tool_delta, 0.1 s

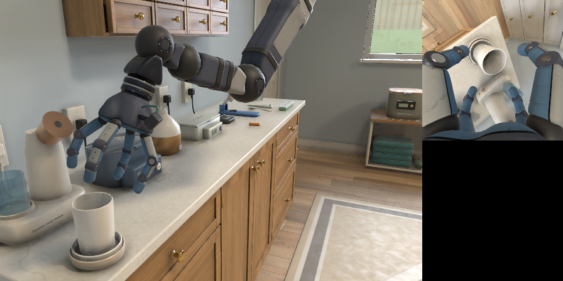R -192 231 559, -35 88 -32, -93 -30 18, 113, tips 0 -63 147, 66 0 146, 0 65 147, -62 0 147. Base. Camera 389, 0 29 96, 100 1 0

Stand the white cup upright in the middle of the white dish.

R491492457498501500498t500500500i498500500m500497500r499500500 B500500500
